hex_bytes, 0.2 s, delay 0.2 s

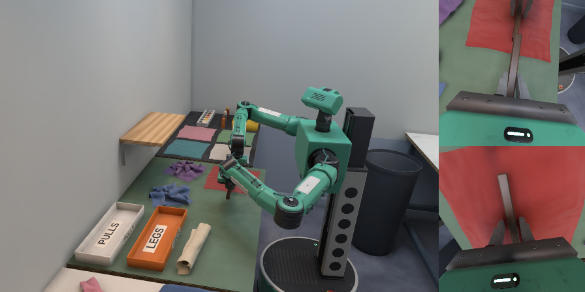R 131 927 1748, -1 100 -1, -98 -1 18, 32. L 94 872 1524, 9 81 57, 98 1 -17, 17. Base. Camera 1754, 2 39 92, 100 -5 0

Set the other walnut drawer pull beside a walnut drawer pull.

8037FB781800800800B4F800800800800800800E01800800800
